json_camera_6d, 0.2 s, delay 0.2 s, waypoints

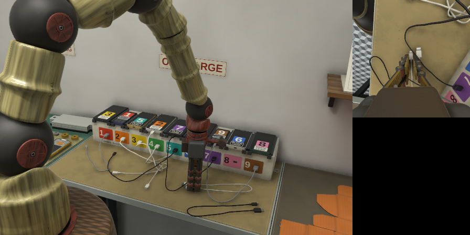R 59 223 1140, -4 92 40, 5 -40 92, 11. Base. Camera 682, 3 -92 -40
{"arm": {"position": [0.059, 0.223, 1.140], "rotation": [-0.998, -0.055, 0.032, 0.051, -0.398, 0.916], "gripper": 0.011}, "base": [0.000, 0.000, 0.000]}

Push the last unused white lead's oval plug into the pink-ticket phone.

{"arm": {"position": [0.116, 0.173, 1.081], "rotation": [-0.888, -0.223, 0.402, 0.457, -0.345, 0.820], "gripper": 0.000}, "base": [0.000, 0.000, -0.001]}
